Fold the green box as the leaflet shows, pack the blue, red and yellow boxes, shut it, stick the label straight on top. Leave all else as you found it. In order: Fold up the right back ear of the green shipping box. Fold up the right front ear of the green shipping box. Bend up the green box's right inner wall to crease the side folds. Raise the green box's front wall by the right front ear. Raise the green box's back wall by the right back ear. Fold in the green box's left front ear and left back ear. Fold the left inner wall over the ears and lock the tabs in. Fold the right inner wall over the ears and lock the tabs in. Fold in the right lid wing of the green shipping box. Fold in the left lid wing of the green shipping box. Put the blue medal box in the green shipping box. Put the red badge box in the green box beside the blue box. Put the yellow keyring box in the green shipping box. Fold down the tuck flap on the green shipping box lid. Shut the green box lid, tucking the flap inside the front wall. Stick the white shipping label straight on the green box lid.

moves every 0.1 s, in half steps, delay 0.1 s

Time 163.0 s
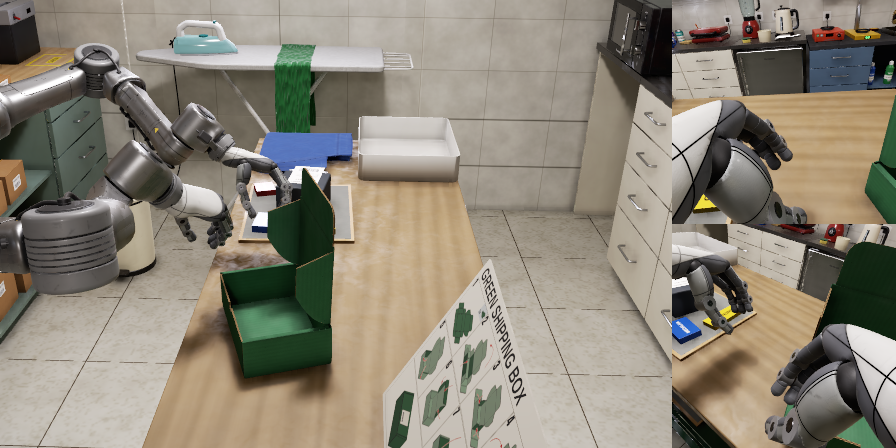C526 R435660554486590541596503527021t515532634i525569635m506569635r489570632e416605437 L460666602521588457405509471049t513482634i524416636m507416635r489415632e354608670

R537510400517508508500t499491500i500510500m500510500r500510500 L472490573528522508500t499508500i500492500m500492500r500492500
R537510400516508510500t498489500i500511500m500511500r500511500e445514404 L469490573528522508500t499507500m500492500
R537512403516508510500t498489500i500511500m500511500r500511500e441502414 L472494576528522508500
R537512406516508510500t498489500i500511500m500511500r500511500 L474498577528522508500m500498500
R537512406516508510500t498489500i500511500m500511500r500511500 L472498576530522509500e483456495
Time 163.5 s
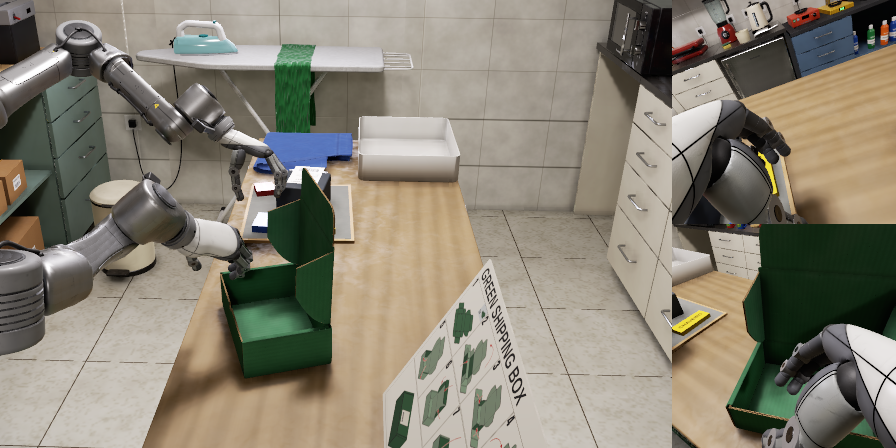C526 R445662529483582555598507521052t513517634i525585635m506586635r489586632e401608412 L453665623509597477400508494066t512490634i524408636m507408635r489407632e345596672

R539510404516508510500t499491500i500508500m500508500r500508500 L471496574530522509500
R536508404513506507500 L471494574528522508500
R534506403510506504500 L472496570527520509500
R532502406506504503500 L483498544517512505500
R533500407
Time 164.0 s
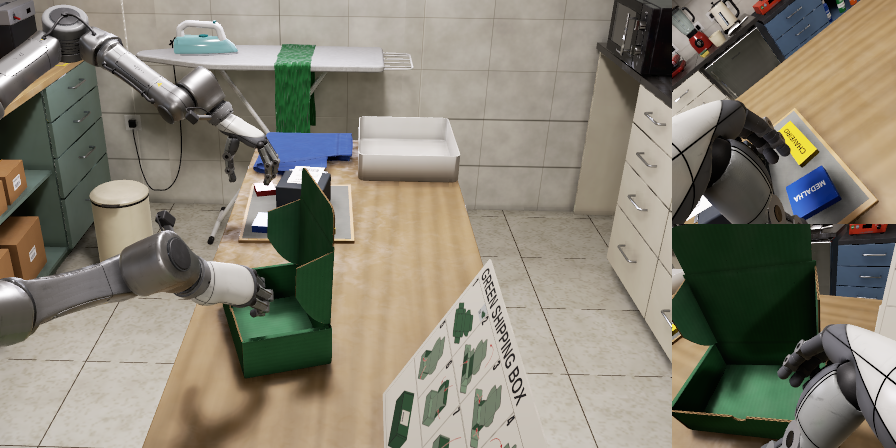C526 R455664504481574564598510516069t512508634i525593635m506593635r489594632e385605398 L446664642500600499401501512066t512490634i524408636m507408635r489407632e339589672

R547502418
R563506433e509482511 L499498499501500501500
R581510461
R585510487
R554508499
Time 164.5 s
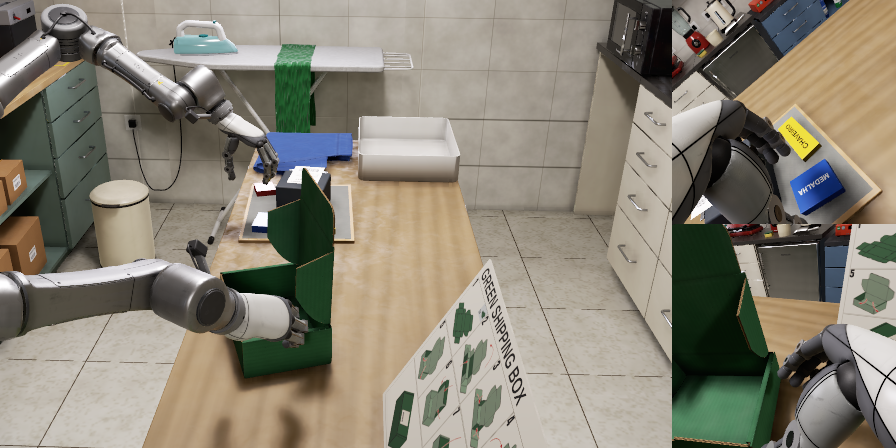C526 R473666489481574565598511516069t512508634i525593635m506593635r489594632e388602401 L446665642500600500401500512066t512490634i524408636m507408635r489407632e340589672

hold
R497496500
hold
hold
hold
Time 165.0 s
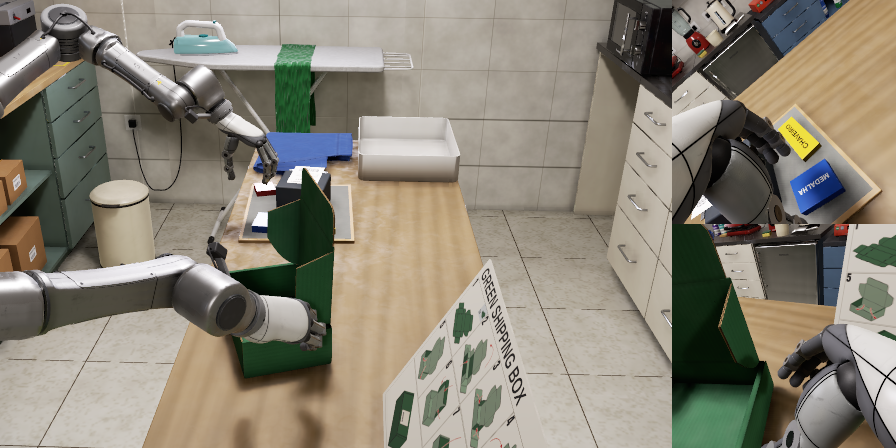C526 R475667489481574564598511516069t512508634i525593635m506593635r489594632e390603402 L446664642500600500401500512066t512490634i524408636m507408635r489407632e339589672

R500500503 L500502500
R500500503 L501500501
R500500503
L499498501
hold
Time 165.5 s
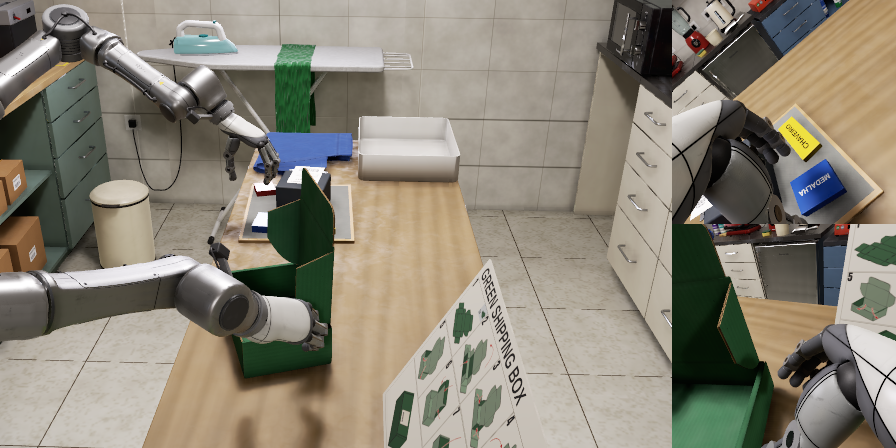C526 R476667490481574564598511516069t512508634i525593635m506593635r489594632e390603402 L447665642500600500401500512066t512490634i524408636m507408635r489407632e340589672

hold
L525526494
L548556487
L544580489e563540483
L522586494e545544490
L506576497e528544496
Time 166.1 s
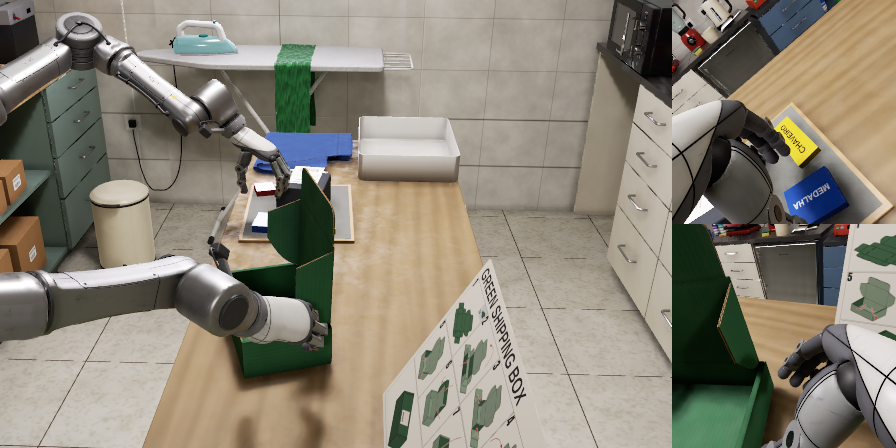C526 R476667490481574564598511516069t512508634i525593635m506593635r489594632e390603403 L455677641499600500401499512066t512490634i524408636m507407635r489407632e351596669

L497560497e520542500
L496544499e514532500
L497532500
L499526501
L500518500
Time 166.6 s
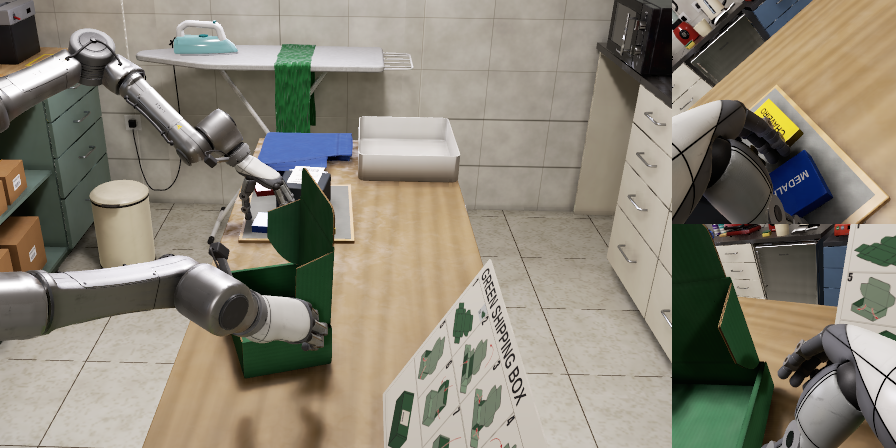C526 R476667490481574564598511516069t512508634i525593635m506593635r489594632e390603402 L455691640500600500401500512066t512490634i524408636m507408635r489407632e353604670

L497510500
hold
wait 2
Lt500498499i500502499m500503500r500503500
Lt501497499i500503499m500505500r500505500
Lt501496500i500504500
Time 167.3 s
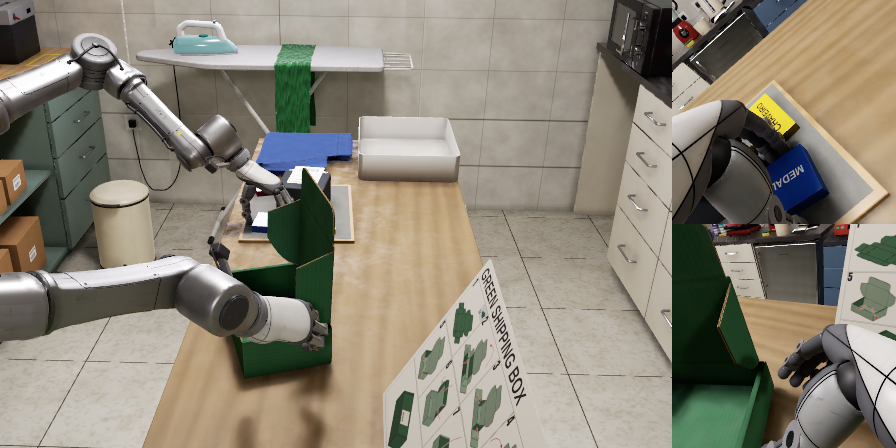C526 R476667490481574564598511516069t512508634i525593635m506593635r489594632e390603402 L455693640500600500401500512063t512488634i524410635m506409635r489410632e353605670

Lt501495500i500505500m500505500r500505500
Lt501495500i500505500m500505500r500505500
Li500505500m500505500r500505500
Lt501496500i501505500m500505500r500506499
Lt500501500i500499500m500505500r500501499
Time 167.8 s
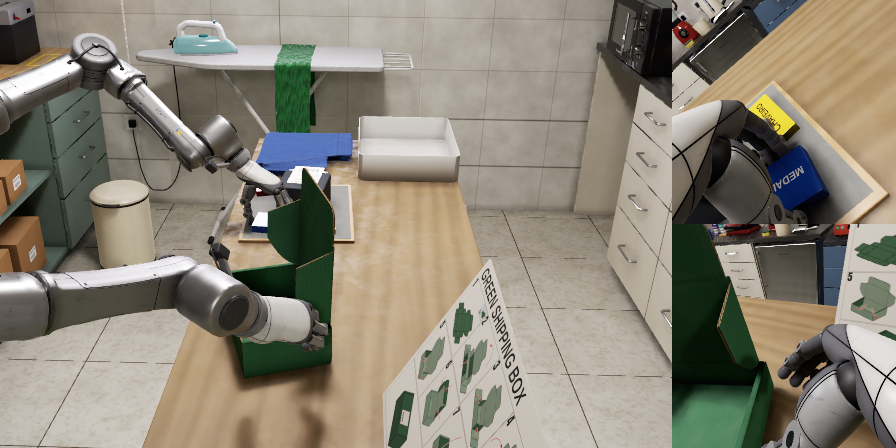C526 R476667490481574564598511516069t512508634i525593635m506593635r489594632e390603402 L455693640500600500401500512053t513484634i525416635m506415635r489416632e353605670

Lm500505500
Lm500505500r500499500
Lt500496500i500503500m500501500
Lt501490499i500506499m500502499r500501500
Lt501485499i500508500m500503499
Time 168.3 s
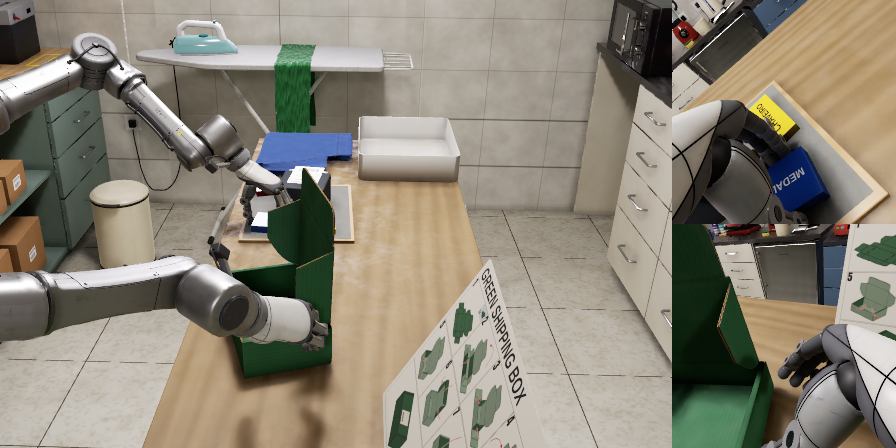C526 R476667490481574564598511516069t512508634i525593635m506593635r489594632e390603402 L455693640500600500401500512052t513484634i525416635m506416636r489416631e353605670

Lt501486499m500504499r500502500
Lt501487498i500508499m500506499
Lt501487498
L499500499t501487498
Lt501487498i499507499r500502500
Lt501487498
Lt501487498
Lt501487498
Lt501487498r500502500
L497496500t501486498
L497492500t501486498
L497466500t500486498
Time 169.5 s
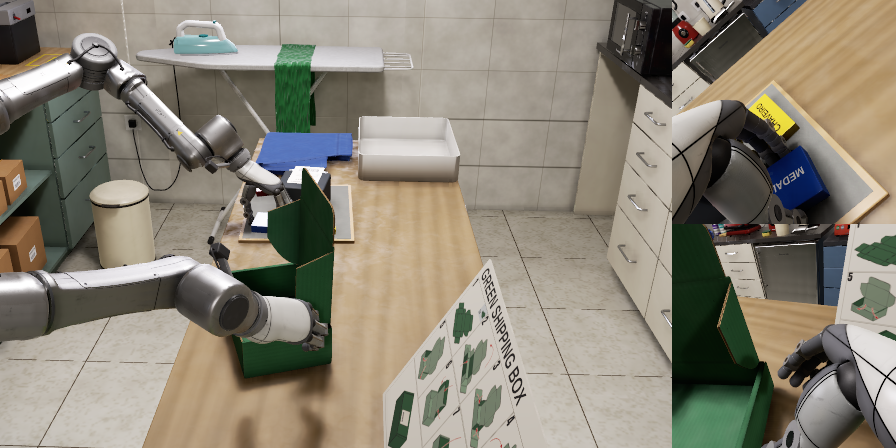C526 R476667490481574564598511516069t512508634i525593635m506593635r489594632e390603402 L455693640500600500401500512050t513483634i525417635m507417635r489417632e353604670

L497428500t500487498
L497402497t500487498
L496394490t500486498e488440489
L489406473500496500500t500486498m500504499e491448489
L485426447500494500500t500486498e497462489
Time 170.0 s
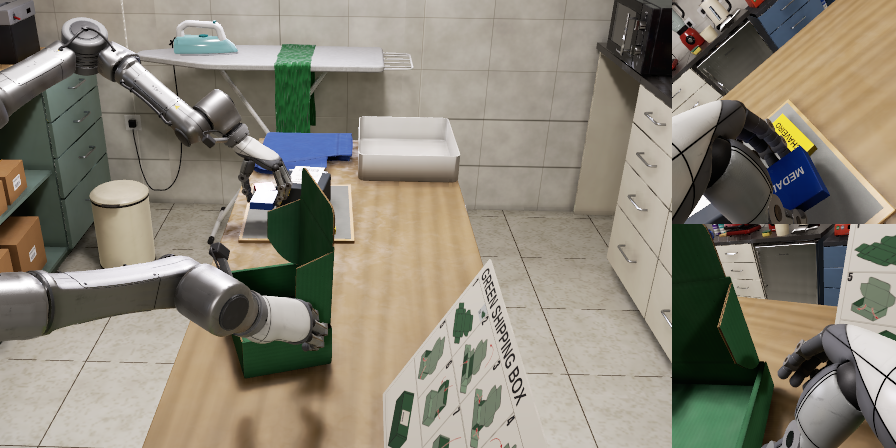C526 R476667490481574564598511516069t512508634i525593635m506593635r489594632e390603402 L455672639500600500401500512050t513483634i525417635m507417635r489417632e349591669

L478452424500492500500t500486498e507476487
L474472412501490501500t500486498r500503499
L472484405501490501500t500486498
L471490400500490500500t500486498
L471492400500490500500t500486498r500502500
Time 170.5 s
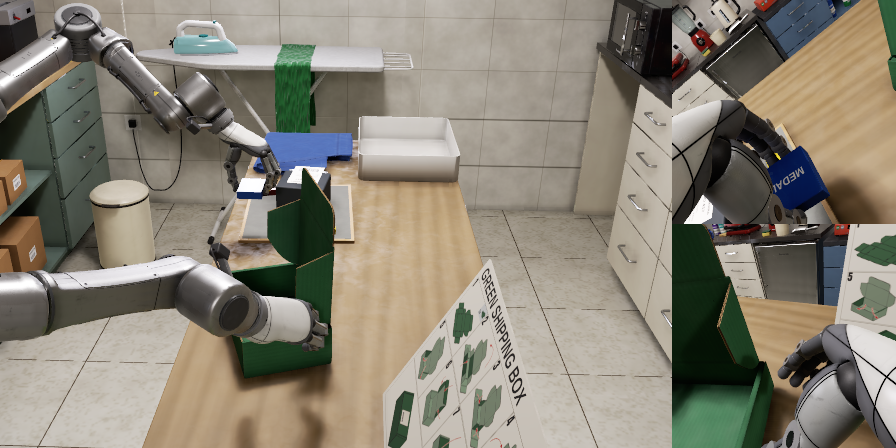C526 R476667490481574564598511516069t512508634i525593635m506593635r489594632e390603402 L449663617500600501400500503050t513483634i525417635m507417635r489417631e351587666

L472494402499490501500t500486498e543490469
L472496402499490501500t500486498e547486462
L472498402499490501500t500486498e551492458
L472502402500490500500t500486498e555494453
L471504403500490500500t500486498
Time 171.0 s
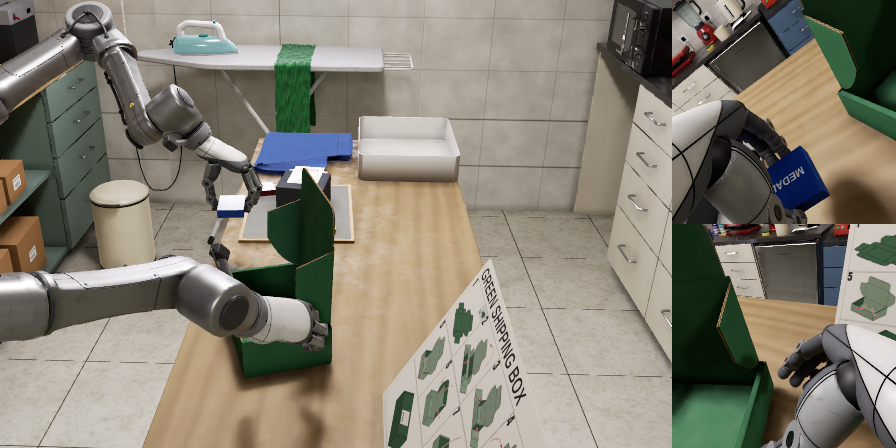C526 R476667490481574564598511516069t512508634i525593635m506593635r489594632e390603402 L441662591500600500400500493050t513483634i525417635m507417635r489417631e363585656

L471506403500490500500t500486498
L474504403499490501500t500486498
L488506403499490501500t500486498e563496422
L508508405500490500500t500486498e566500411
L530512410500490500500t500486498e564508409
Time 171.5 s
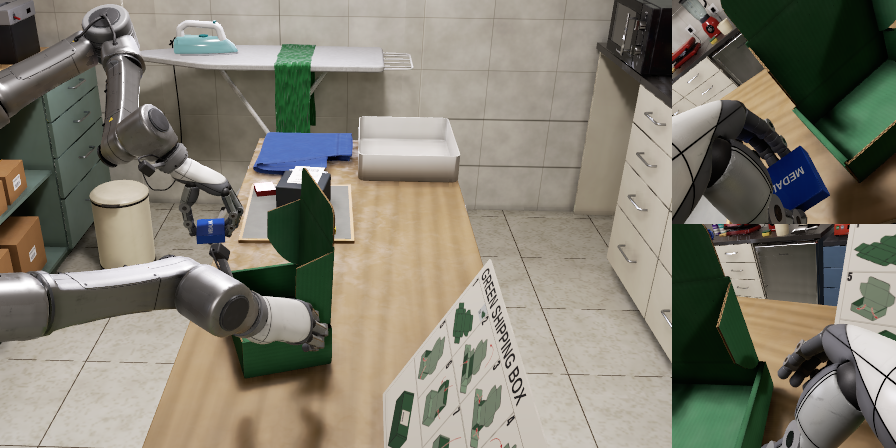C526 R476667490481574564598511516069t512508634i525593635m506593635r489594632e390603402 L436664565500600500401500483050t513483634i525417635m507417635r489417631e379584637

L553514421499490499500t500486498e559518412
L566514430499490499500t500486498e552524414
L572514436499492499500t500487498e546528414
L575518444500494497500t500487498
L577526457500494497500t500486498
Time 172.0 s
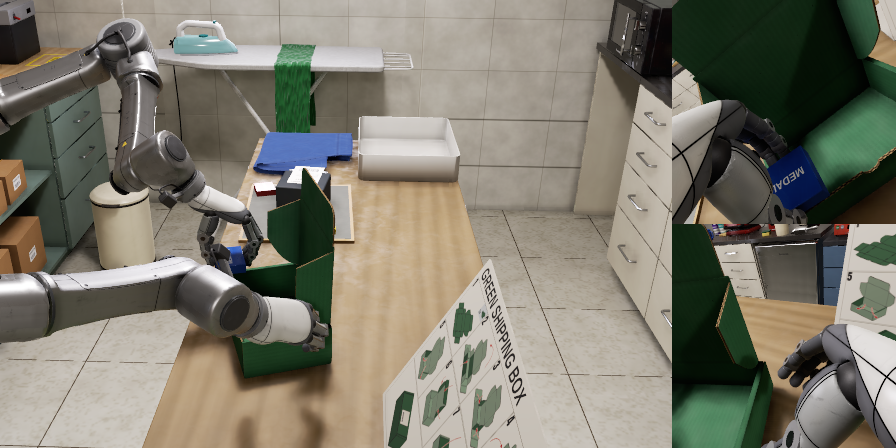C526 R476667489481574564598511516069t512508634i525593635m506593635r489594632e390603402 L452668544499600500403499475050t513483634i525417635m507417635r489417631e392589614

L560524474t500486498
L528512491499498499500t500486498
L506500503t500487498
Lt500487498
Lt500487498
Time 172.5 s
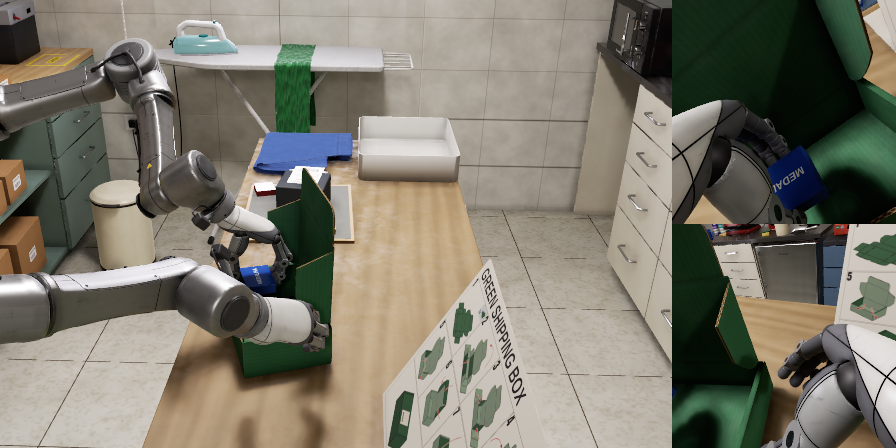C526 R476667490481574564598511516069t512508634i525593635m506593635r489594632e390603402 L462672539499600500404499472050t513483634i525417635m507417635r489417631e395594608

L499498501t500486498
Lt500486498
Lt500487498
L497496503t500487498
Lt500487498
Lt500486498
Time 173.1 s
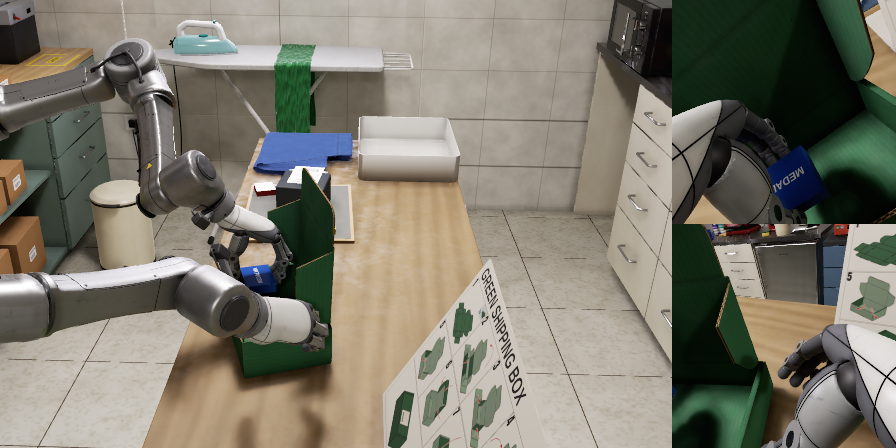C526 R476667489481574564598511516069t512508634i525593635m506593635r489594632e390603402 L462672539500600500404500472050t513483634i525417635m507417635r489417631e395594608

Lt500486498
L499504501t500487498
L509536505t500487498
L520572508t500487498e517554485
L519590507t499487498e517560483
L510584504t499487498
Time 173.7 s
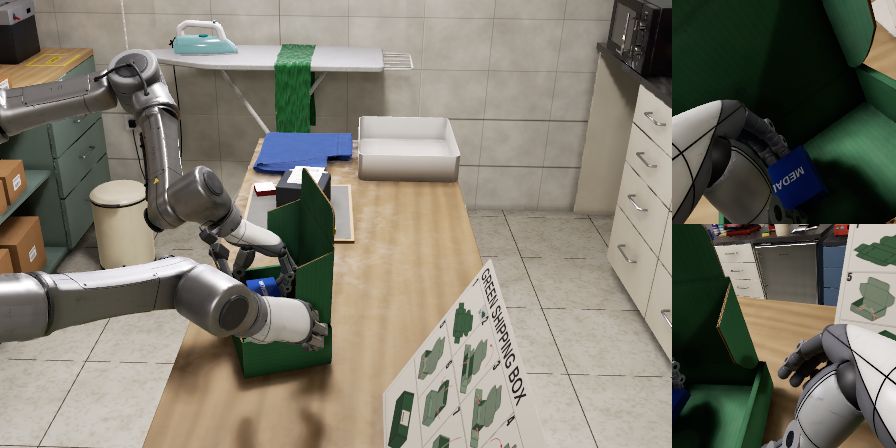C526 R476667489481574564598511516069t512508634i525593635m506593635r489594632e390603402 L466685540499600500404499472050t513483634i525417635m507417635r489417631e397602606

L503560503500498497500t499487498
L499534504t499487498
L496514502t499487498
Lt499487498
Lt499486498
